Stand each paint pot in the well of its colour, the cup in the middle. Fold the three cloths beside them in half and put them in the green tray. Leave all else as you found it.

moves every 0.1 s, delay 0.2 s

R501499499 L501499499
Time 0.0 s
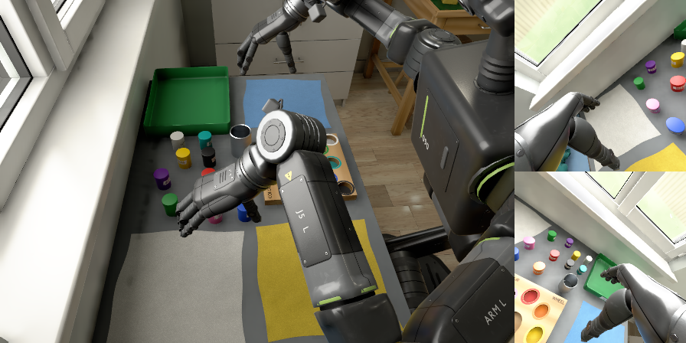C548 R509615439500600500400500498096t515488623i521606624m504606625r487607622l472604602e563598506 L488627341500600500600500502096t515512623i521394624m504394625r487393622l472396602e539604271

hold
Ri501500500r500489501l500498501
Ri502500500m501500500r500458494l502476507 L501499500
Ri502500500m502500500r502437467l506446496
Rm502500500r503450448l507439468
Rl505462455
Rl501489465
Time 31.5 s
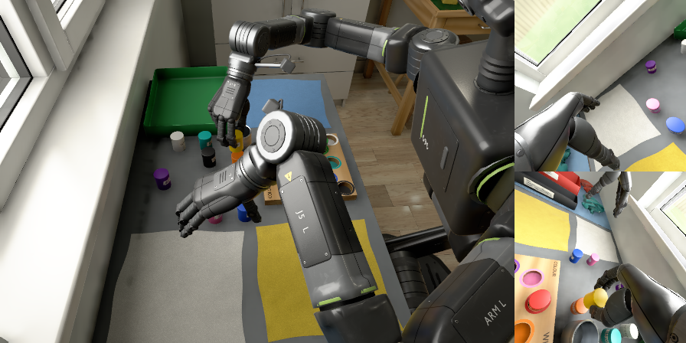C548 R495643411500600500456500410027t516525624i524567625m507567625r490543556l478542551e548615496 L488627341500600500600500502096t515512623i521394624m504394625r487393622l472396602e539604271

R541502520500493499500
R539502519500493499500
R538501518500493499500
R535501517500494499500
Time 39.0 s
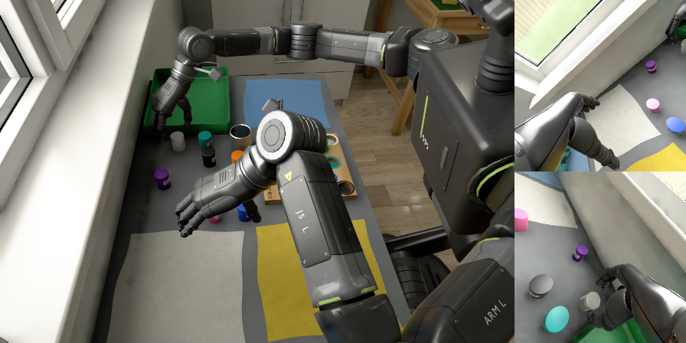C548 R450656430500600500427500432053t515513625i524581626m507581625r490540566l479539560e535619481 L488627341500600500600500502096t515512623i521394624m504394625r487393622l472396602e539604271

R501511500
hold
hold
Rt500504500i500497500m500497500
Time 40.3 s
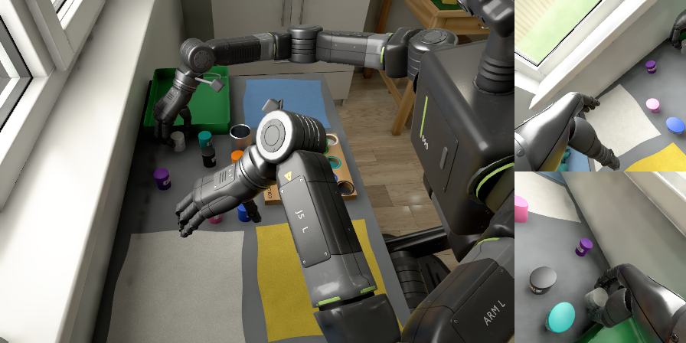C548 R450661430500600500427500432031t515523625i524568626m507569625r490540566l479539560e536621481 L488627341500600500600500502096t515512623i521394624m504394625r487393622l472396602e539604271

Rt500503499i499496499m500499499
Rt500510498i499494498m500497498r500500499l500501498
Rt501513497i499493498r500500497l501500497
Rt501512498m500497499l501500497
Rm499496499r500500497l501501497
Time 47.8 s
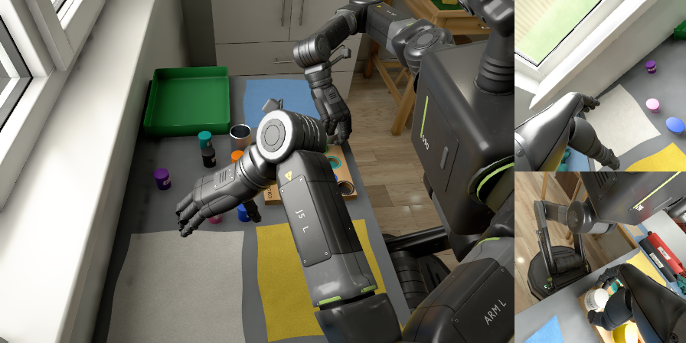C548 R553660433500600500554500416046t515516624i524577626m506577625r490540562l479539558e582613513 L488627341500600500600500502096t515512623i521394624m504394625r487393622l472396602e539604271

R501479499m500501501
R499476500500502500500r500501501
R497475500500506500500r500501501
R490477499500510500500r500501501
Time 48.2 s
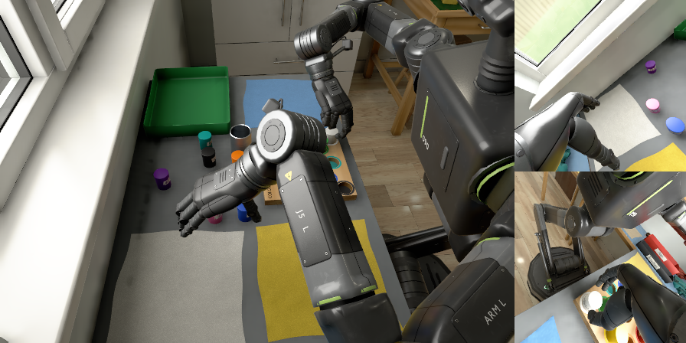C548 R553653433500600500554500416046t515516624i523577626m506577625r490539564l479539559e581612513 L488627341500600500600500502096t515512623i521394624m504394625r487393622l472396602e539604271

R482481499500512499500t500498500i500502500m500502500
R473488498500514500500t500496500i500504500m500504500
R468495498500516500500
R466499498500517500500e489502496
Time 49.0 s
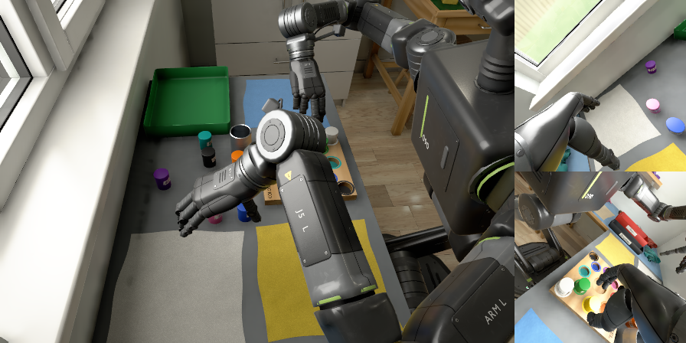C548 R533643432501600500518500402054t515512624i523581626m506582626r490540566l479539559e574612511 L488627341500600500600500502096t515512623i521394624m504394625r487393622l472396602e539604271

R462499498500518501500
R462499498500519501500
R461499498500519501500
R462499498501518500500
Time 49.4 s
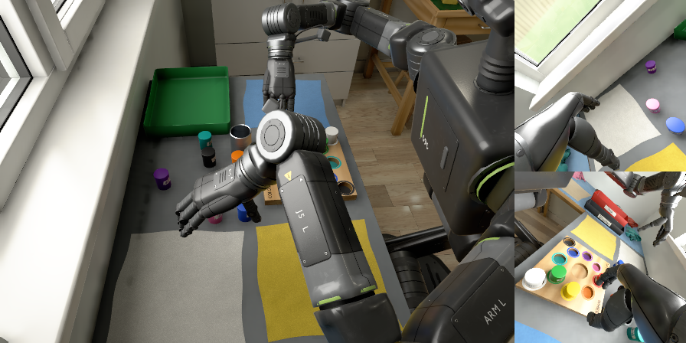C548 R516643432501600500491500400054t515512624i523581626m506582626r490540566l479539559e567614508 L488627341500600500600500502096t515512623i521394624m504394625r487393622l472396602e539604271

R462499498501518500500
R463499498500518501500
R464499498500517501500e484499490
R465499499500516501500e484498490
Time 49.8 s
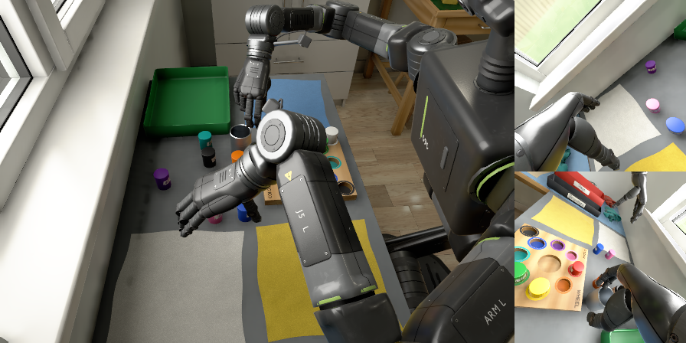C548 R500643431501600500465500406054t515512624i523581626m506582626r490540566l479539559e559616504 L488627341500600500600500502096t515512623i521394624m504394625r487393622l472396602e539604271

R466499498500516501500
R469502498500515501500
R472504499501514501500
R475508499501514501500
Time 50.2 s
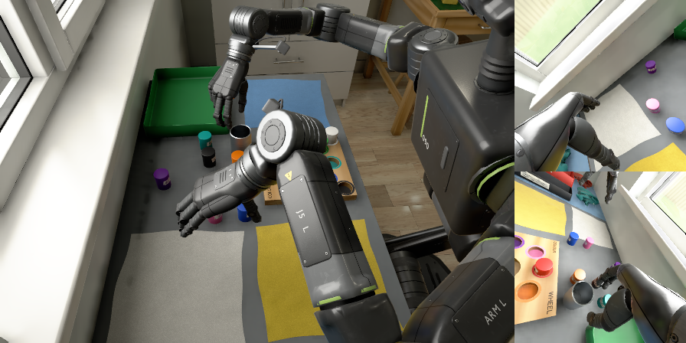C548 R485643431501600499444500417054t515512624i523581626m506582626r490540566l479539559e553616499 L488627341500600500600500502096t515512623i521394624m504394625r487393622l472396602e539604271

R478511499500512501500
R481513499500510501500
R484513499500507501500
R487512499500504500500
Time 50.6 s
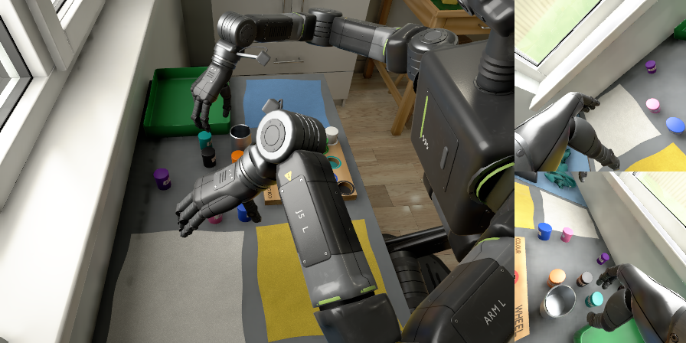C548 R475647430500600500431500427054t515512624i523581626m506582626r490540566l479539559e549617496 L488627341500600500600500502096t515512623i521394624m504394625r487393622l472396602e539604271

R489510500
R493505500
hold
hold
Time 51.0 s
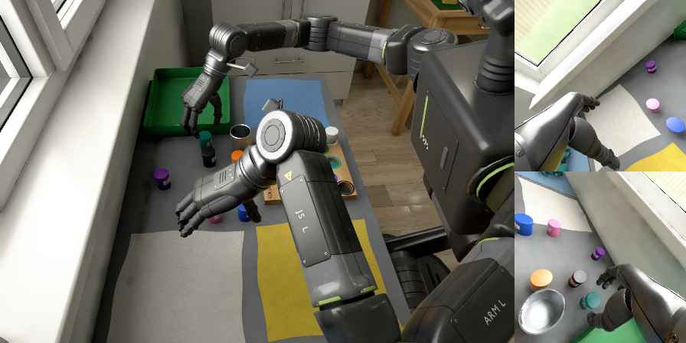C548 R469652430501600500426500432054t515512624i523581626m506582626r490540566l479539559e547619493 L488627341500600500600500502096t515512623i521394624m504394625r487393622l472396602e539604271

hold
R501507500
R501515500
R501520500
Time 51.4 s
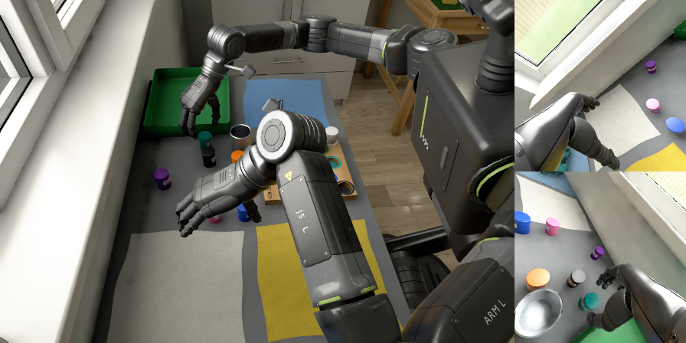C548 R468653430500600500427500432054t515512624i523581626m506582626r490540566l479539559e546620493 L488627341500600500600500502096t515512623i521394624m504394625r487393622l472396602e539604271

R501518499
R501511499
hold
R501499500
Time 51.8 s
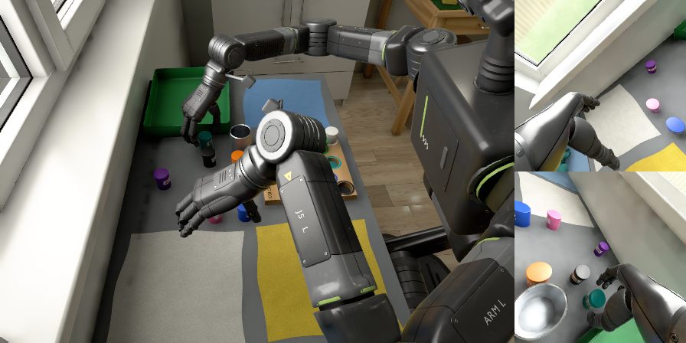C548 R468661430501600500427500432054t515512624i523581626m506582626r490540566l479539559e547623493 L488627341500600500600500502096t515512623i521394624m504394625r487393622l472396602e539604271

Rt500504500i500497500m500497500
Rt500506500i500495500m500495500
Rm500495500
Rt500504500i500494500m500494500
Rt500504500i500494500m500494500
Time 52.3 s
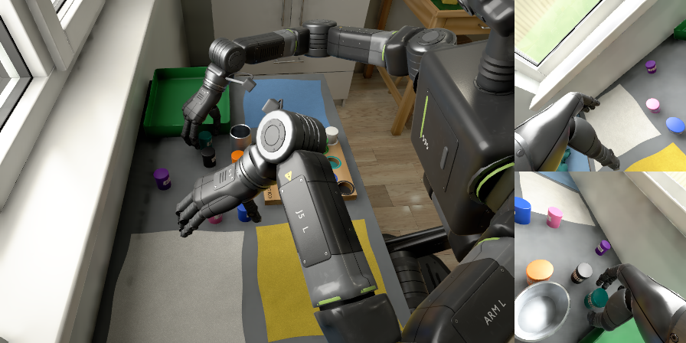C548 R468661430500600500427500432046t515516624i523578626m506578626r490540566l479539559e547623493 L488627341500600500600500502096t515512623i521394624m504394625r487393622l472396602e539604271

Ri500494500m500494500
Rt500504500i500493500m500494500
Rt500504500i500493500m500494500
Rt500504500i500493500m500494500
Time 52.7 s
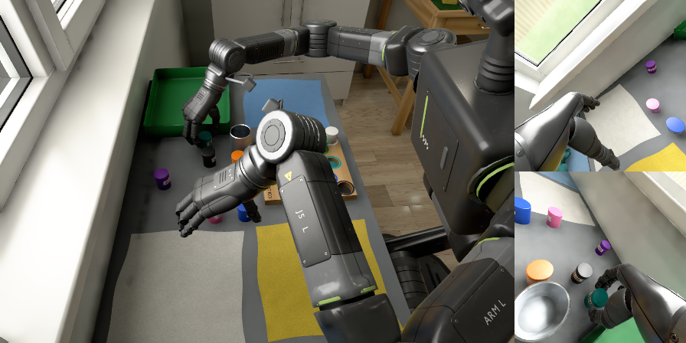C548 R468661430500600500427500432035t515521624i523571626m506571626r490540566l479539559e547623493 L488627341500600500600500502096t515512623i521394624m504394625r487393622l472396602e539604271

Rt499500500i500498499m500499499
Rt500506499i500497499m500498499
Rt501512497i499495498m500496498r500500497l500500497
Rt502516496i499493498m500493497l501500497
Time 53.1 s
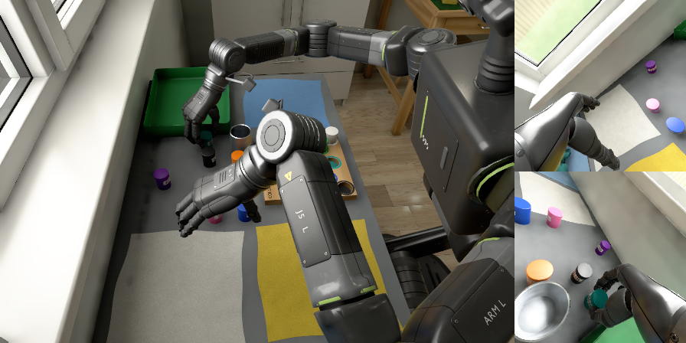C548 R468661430500600500427500432030t515521625i524566626m506567626r490540566l479539559e547623493 L488627341500600500600500502096t515512623i521394624m504394625r487393622l472396602e539604271

Rr500500497
Rt501514497i499491498m500492497r500500497l501501498
Rl501500498
Rr500500497l500500498
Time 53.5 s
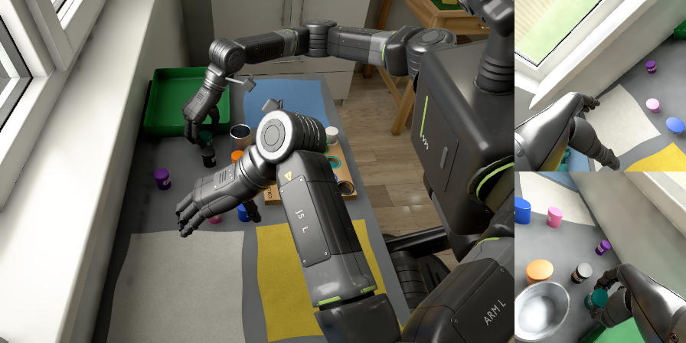C548 R468661430500600500427500432027t516524624i524566625m506567625r490540563l479539557e547623493 L488627341500600500600500502096t515512623i521394624m504394625r487393622l472396602e539604271

R501497500m500493498r500500497l500500498
R501493500
R501488500r500501498l500501498e498493500
R501485499500498500500e497491500
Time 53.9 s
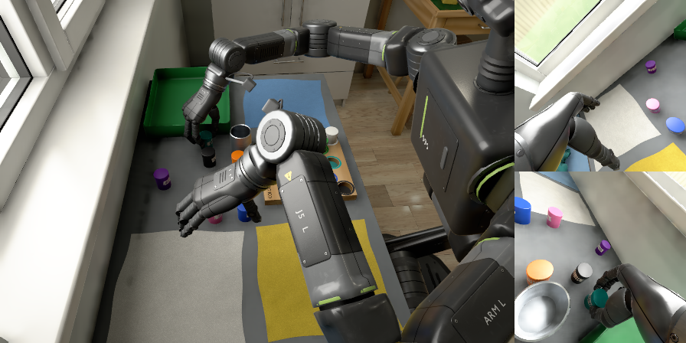C548 R468661430500600500427500432027t515524624i524565626m506566625r490540559l479540554e547623493 L488627341500600500600500502096t515512623i521394624m504394625r487393622l472396602e539604271

R501484499500496500500
R501482499500494500500r499501499l500501499
R500480500500491501500
R500478500500489501500
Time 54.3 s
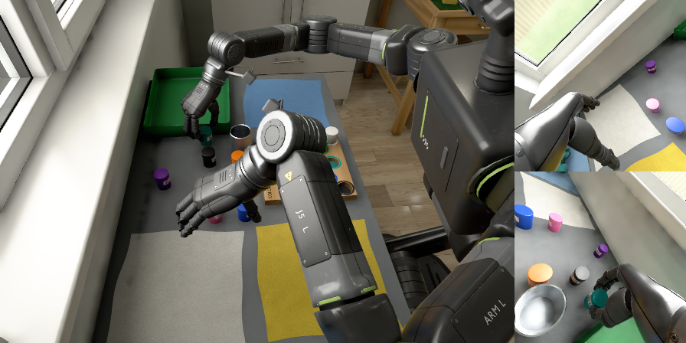C548 R468656430501600500429500429027t515524624i524565626m506566625r491541558l479541552e546620493 L488627341500600500600500502096t515512623i521394624m504394625r487393622l472396602e539604271

R502478499500488500500r500501499
R504478498500487500500
R508478498500486500500
R514482497500486500500
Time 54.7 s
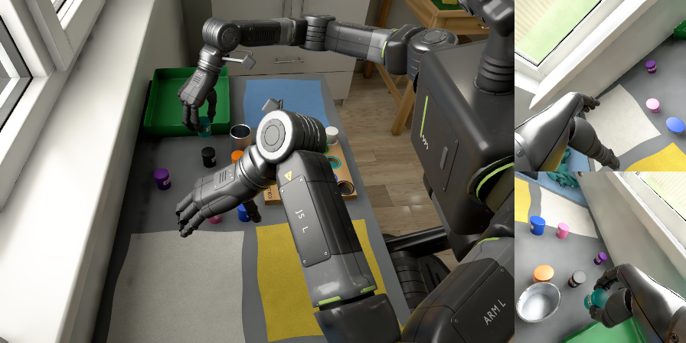C548 R468648430500600500439500421027t515524624i524565626m506566625r490542557l478541552e545618492 L488627341500600500600500502096t515512623i521394624m504394625r487393622l472396602e539604271

R520486495500486500500
R525490494500485500500
R527493493501484500500
R528494493500483499500
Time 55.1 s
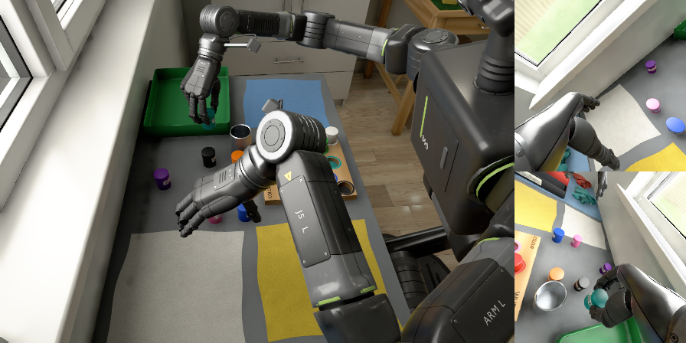C548 R473641429500600500457499410027t515524624i524565626m506566625r490542556l478541551e544616492 L488627341500600500600500502096t515512623i521394624m504394625r487393622l472396602e539604271

R528494493500483499500
R529495493500483500500e503499503
R530497492500483500500e503499503
R532498492500482499500e503500503
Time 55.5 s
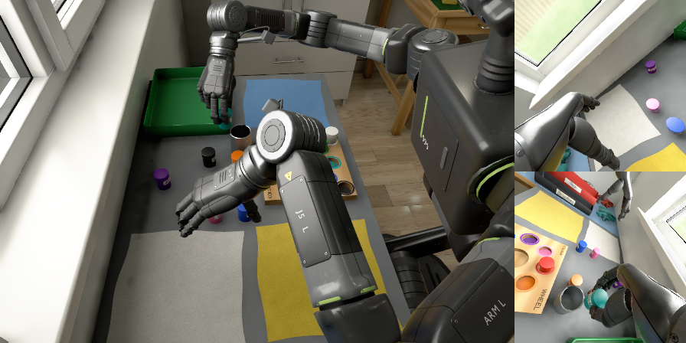C548 R486639426500600500482500402027t515524624i524565626m506566625r490542556l478541551e546616494 L488627341500600500600500502096t515512623i521394624m504394625r487393622l472396602e539604271

R532500492500482499500
R531501493500482500500
R531502493500482500500
R532502493500481499500
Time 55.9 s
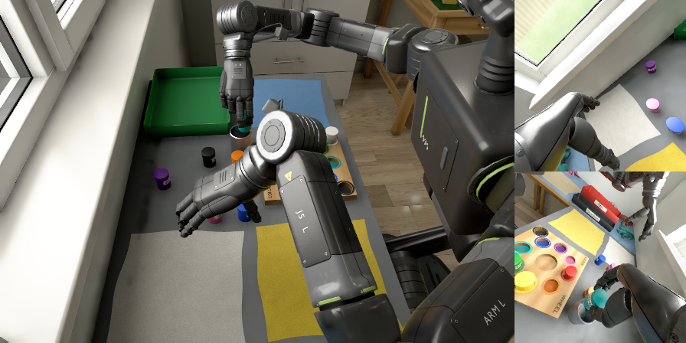C548 R499639423500600500508500400027t515524624i524565626m506566625r490542556l478541551e547616495 L488627341500600500600500502096t515512623i521394624m504394625r487393622l472396602e539604271

R531501493500481499500
R531502493500481500500
R532502493500482500500
R531502493500482499500
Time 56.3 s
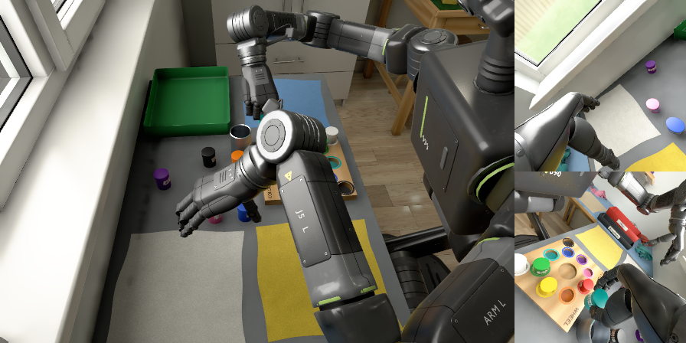C548 R512640420500600500535500406027t515524624i524565626m506566625r490542556l478541551e548618495 L488627341500600500600500502096t515512623i521394624m504394625r487393622l472396602e539604271

R530502493500482499500
R530502493500483500500e497501497
R530502493500483500500e497501497
R528502494500484500500e496502495
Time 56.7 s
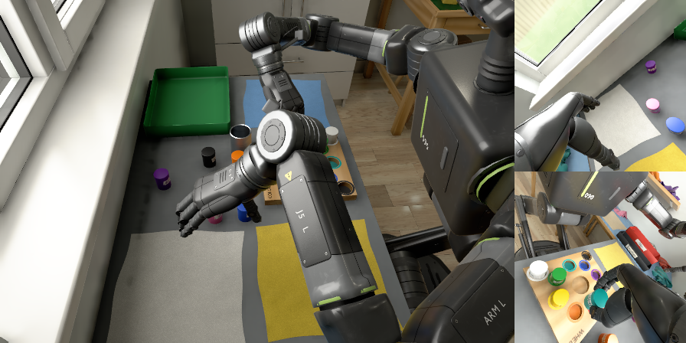C548 R524641417500600500558500418027t515524624i524565626m506566625r490542556l478541551e547620494 L488627341500600500600500502096t515512623i521394624m504394625r487393622l472396602e539604271

R528502494500484499500t502514497r500501499e495504494
R527502494500484499500
R526501494500485500500
R525501494500486500500
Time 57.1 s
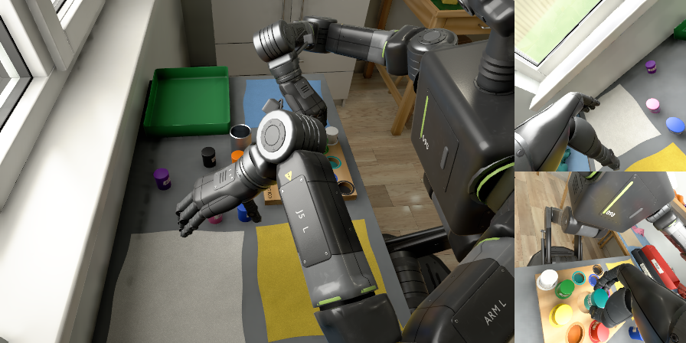C548 R534642415500600500573500432027t515524624i524565626m506566625r490543556l478541551e546620493 L488627341500600500600500502096t515512623i521394624m504394625r487393622l472396602e539604271

R524501495500486500500
R522503495500487499500
R520505496500488499500
R516509496500491500500
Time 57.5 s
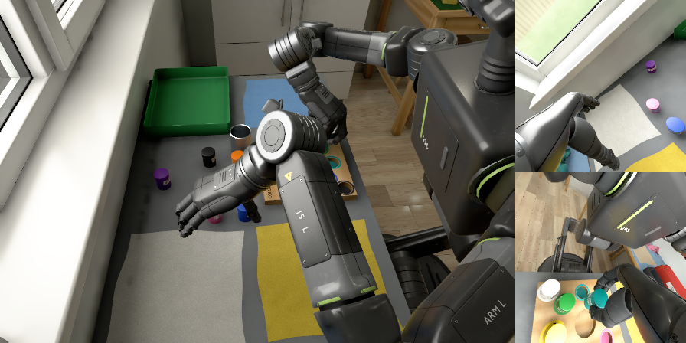C548 R546643412500600500587500451027t516524624i524565626m506566625r490543556l478541551e543623488 L488627341500600500600500502096t515512623i521394624m504394625r487393622l472396602e539604271

R512512497500494500500
R507514499
R504514500
R502513500
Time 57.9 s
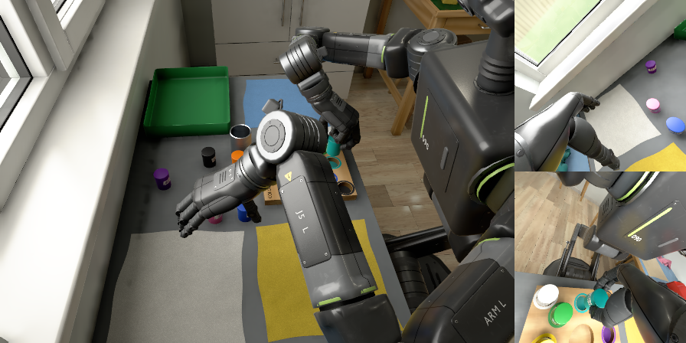C548 R552648411500600500592500462027t516524624i524565626m506566625r490543556l478541551e542626487 L488627341500600500600500502096t515512623i521394624m504394625r487393622l472396602e539604271

R501510500
R501506500
hold
hold
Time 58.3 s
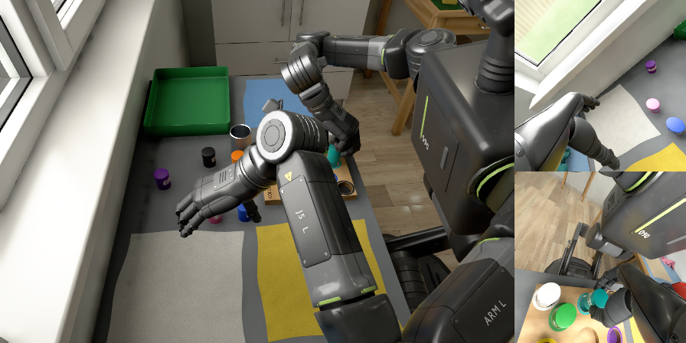C548 R552653411500600500592500462027t516524624i524565626m506566625r490543556l478541551e543628487 L488627341500600500600500502096t515512623i521394624m504394625r487393622l472396602e539604271

hold
R500501500
R499503501
R500505501
R501506501
